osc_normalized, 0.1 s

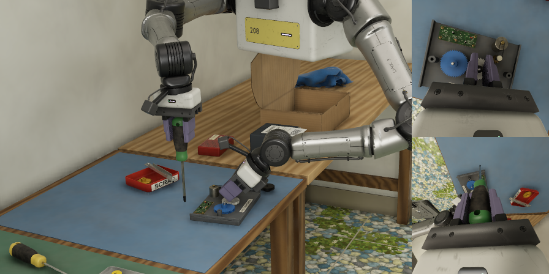R 564 173 234, -4 -2 -100, 46 -89 0, 33. L 409 153 40, 39 -59 -70, -83 -55 0, 13. Base. Camera 1454 1329 707, -61 -73 -31, -76 65 -5

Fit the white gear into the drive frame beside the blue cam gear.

[0.000, 0.000, 0.000, 0.000, 0.000, 0.000, 1.00, 0.000, 0.000, 0.000, 0.000, 0.000, 0.000, 0.41, 0.000, 0.000, 0.000]
